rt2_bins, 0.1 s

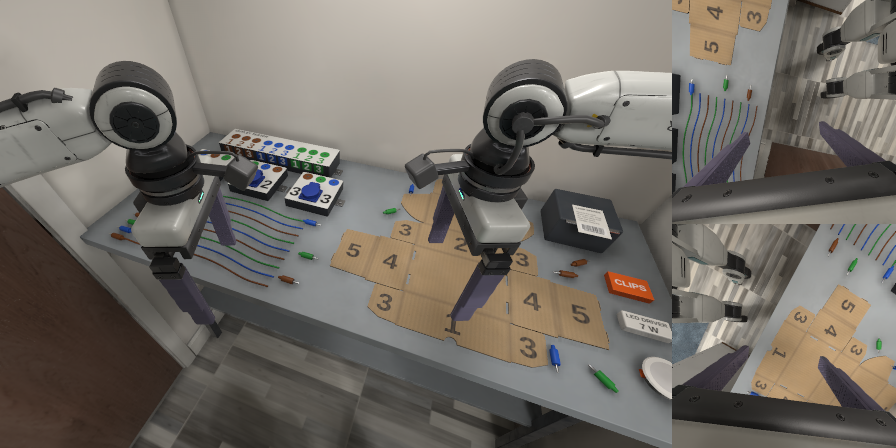R 420 -175 162, 0 0 -100, 100 0 0, 128. L 420 174 163, 0 0 -100, -100 0 0, 128. Base. Camera 150 -1 545, 70 -1 -72, -2 -100 0

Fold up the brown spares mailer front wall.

0 128 128 128 128 128 128 0 128 128 128 128 128 128 0 134 128 117
